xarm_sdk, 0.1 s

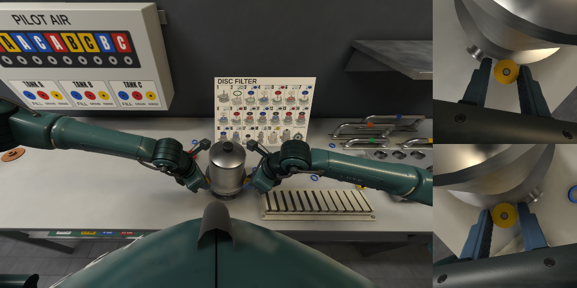R 381 -110 79, 21 33 -92, 86 -51 1, 31. L 383 42 80, 19 -34 -92, -87 -49 0, 32. Base. Head 0 47. Camera 109 0 555, 68 0 -73, 0 -100 0
right.set_servo_cartesian([380.7, -109.8, 79.2, 179.3, -23.2, 59.5])
right.set_gripper_position(240)
left.set_servo_cartesian([382.8, 41.5, 79.6, -179.8, -22.9, -60.8])
left.set_gripper_position(243)
base.move(0.0, 0.0, 0.0)
head.move(0.0, 46.9)

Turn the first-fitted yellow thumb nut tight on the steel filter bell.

right.set_servo_cartesian([380.5, -109.6, 79.3, 179.3, -23.1, 60.3])
left.set_servo_cartesian([382.2, 41.5, 79.7, -179.8, -22.9, -60.1])
base.move(0.0, -0.1, 0.0)
